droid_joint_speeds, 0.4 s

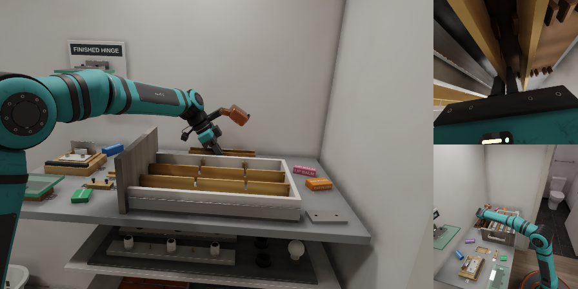R joints 21 16 86 -33 67 77, 773 -389 37, 3 -55 -84, 100 5 0, 5. Base. Camera -139 -471 398, 94 11 -32, 13 -99 3

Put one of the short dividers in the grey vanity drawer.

[0.00, -0.02, -0.10, 0.03, 0.09, -0.10, 1.00, 0.000, 0.000, 0.000]
